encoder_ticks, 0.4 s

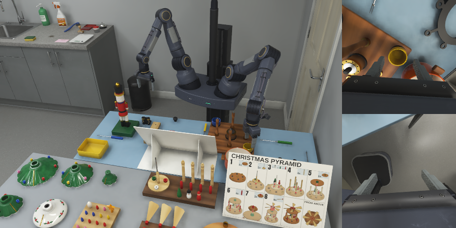R joints 10 1 -23 128 -24 43 -17, 271 -378 891, 0 0 -100, 0 -100 0, 110. L joints 43 35 24 88 -39 57 -52, 463 438 846, 0 0 -100, 74 67 0, 71. Torso joints 476. Base. Camera 1690 723 1902, -69 -44 -58, -50 86 -6
2166,2061,1785,3499,1776,2532,1854,110,2543,2447,2319,3048,1608,2695,1461,71,476,0,0,2048

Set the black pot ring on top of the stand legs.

2166,2061,1785,3499,1776,2533,1854,110,2524,2438,2210,2941,1714,2737,1837,50,476,0,0,2048
